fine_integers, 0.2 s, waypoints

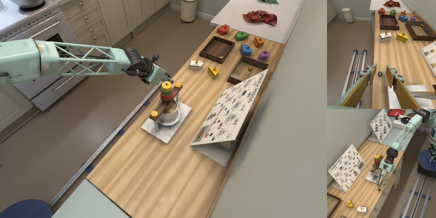R 966 842 896, 39 47 -79, 76 -64 0, 39. Base. Camera 1001 149 1626, -5 56 -83, 100 5 -3
96609,84218,89568,-24821,-11515,-8481,3895,0,0,0

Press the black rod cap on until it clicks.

96609,84365,87706,-24740,-11472,-8622,3894,-1,4,-1
